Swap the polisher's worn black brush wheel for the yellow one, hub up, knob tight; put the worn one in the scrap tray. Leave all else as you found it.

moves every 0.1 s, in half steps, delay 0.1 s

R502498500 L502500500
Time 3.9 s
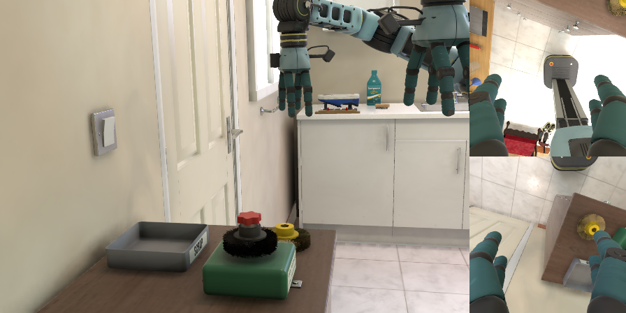C512 R532538547500600500507500400111t519434631i519566631m481566631r481434631e594497589 L573526443500600500493500600112t519566631i519434631m481434631r481566631e622486386

B503502500
B511509500
R502500498 B522518500
B532527500
L492504487 B541533501
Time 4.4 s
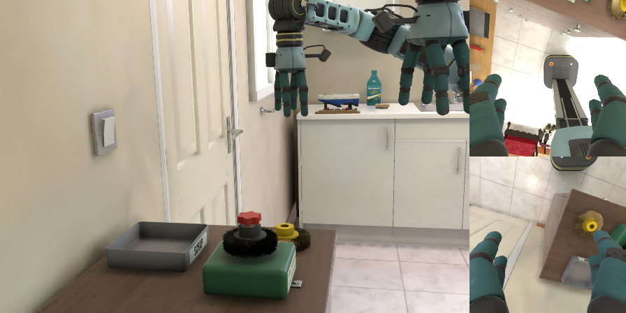C512 R527538543500600499507499400111t519434631i519566631m481566631r481434631e590497585 L569526440500600499493501600112t519566631i519434631m481434631r481566631e618486383

B547538501
B551541501
B551542500
B548539500
B543535500
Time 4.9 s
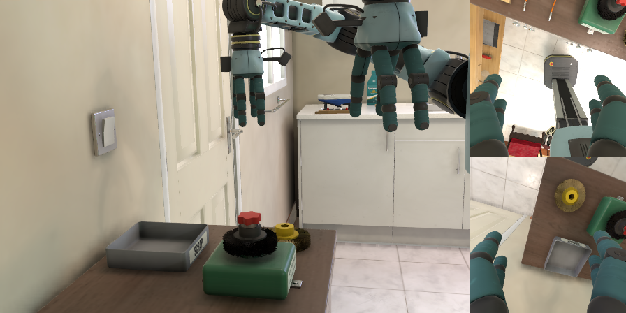C512 R502539519500600500507500400111t519434631i519566631m481566631r481434631e568497564 L544527416501600500492500600112t519566631i519434631m481434631r481566631e596486362

B536529501
B527522501
B516513501
hold
hold
